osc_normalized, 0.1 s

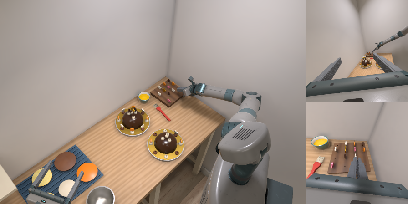R 469 -854 971, 65 -40 -65, -53 -85 0, 5. L 684 133 1337, 10 -99 -7, -99 -10 -8, 128. Base. Camera 207 482 2342, 21 -63 -75, -93 -37 5

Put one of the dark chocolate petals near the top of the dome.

[-0.015, 0.110, 0.067, -0.002, -0.003, -0.030, 0.90, 0.000, 0.000, 0.000, 0.000, 0.000, 0.000, -1.00, 0.000, 0.000, 0.000]
